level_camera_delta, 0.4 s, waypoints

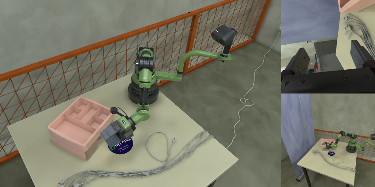R -95 823 606, -78 29 -56, 11 94 33, 94. Camera 995, 3 68 73, 100 -4 0

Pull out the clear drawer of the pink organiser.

R513578564475520518500
